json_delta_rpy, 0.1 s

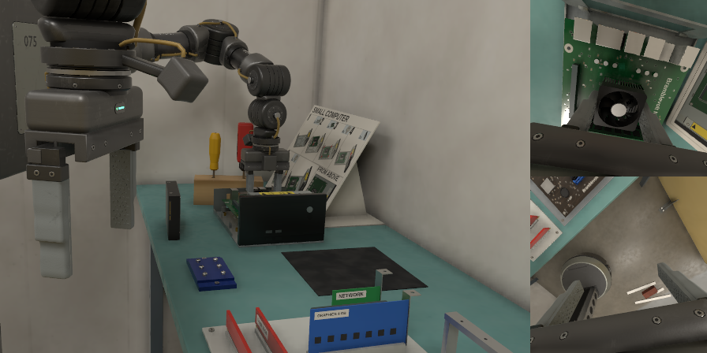R 425 -468 259, 0 0 -100, 0 -100 0, 110. L 442 424 67, 0 0 -100, 91 42 0, 56. Base. Camera 622 -879 411, -13 97 -21, 99 15 4

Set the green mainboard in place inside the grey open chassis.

{"left": {"position": {"x": -1.9, "y": 3.1, "z": -3.6}, "grip": 0.46}}
